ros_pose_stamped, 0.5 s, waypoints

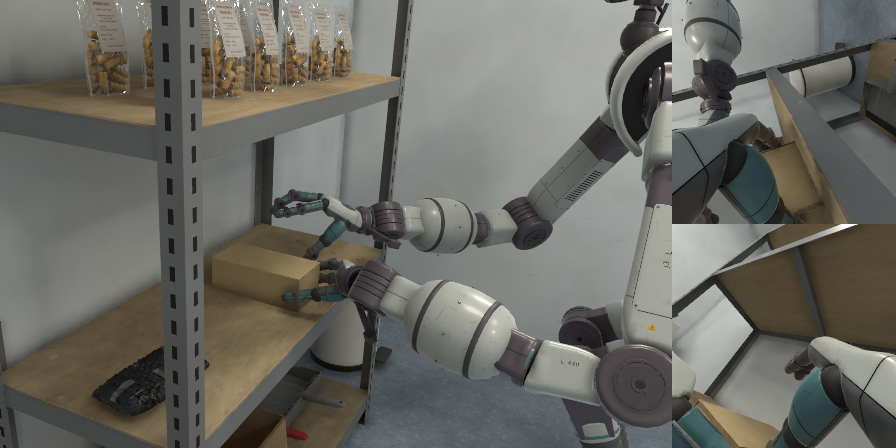R 796 251 131, 59 64 -48, 33 35 88, 119, tips 21 -14 152, 30 130 154, 6 130 154. L 746 293 41, 94 -1 -34, 1 100 -1, 99, tips 22 1 154, 30 -119 155, 5 -118 154. Camera 274 1335 601, 34 -88 -34, -92 -39 7
right_pose: {position: {x: 0.7957, y: 0.2506, z: 0.1310}, orientation: {x: 0.315, y: 0.801, z: 0.474, w: 0.185}}
right_gripper: {position: 0.1190}
right_thumb: {thumb_x: 0.0212, thumb_y: -0.0136, thumb_z: 0.1519}
right_index: {index_x: 0.0299, index_y: 0.1297, index_z: 0.1536}
right_middle: {middle_x: 0.0058, middle_y: 0.1304, middle_z: 0.1545}
left_pose: {position: {x: 0.7455, y: 0.2932, z: 0.0405}, orientation: {x: -0.001, y: 0.819, z: -0.006, w: 0.574}}
left_gripper: {position: 0.0988}
left_thumb: {thumb_x: 0.0217, thumb_y: 0.0007, thumb_z: 0.1538}
left_index: {index_x: 0.0296, index_y: -0.1186, index_z: 0.1553}
left_middle: {middle_x: 0.0055, middle_y: -0.1185, middle_z: 0.1545}

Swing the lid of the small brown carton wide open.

right_pose: {position: {x: 0.7972, y: 0.2620, z: 0.1606}, orientation: {x: 0.318, y: 0.798, z: 0.477, w: 0.188}}
right_thumb: {thumb_x: 0.0224, thumb_y: -0.0133, thumb_z: 0.1521}
right_index: {index_x: 0.0300, index_y: 0.1295, index_z: 0.1536}
right_middle: {middle_x: 0.0057, middle_y: 0.1302, middle_z: 0.1545}
left_gripper: {position: 0.0841}
left_thumb: {thumb_x: 0.0219, thumb_y: -0.0214, thumb_z: 0.1549}
left_index: {index_x: 0.0291, index_y: -0.1052, index_z: 0.1571}
left_middle: {middle_x: 0.0057, middle_y: -0.1079, middle_z: 0.1543}
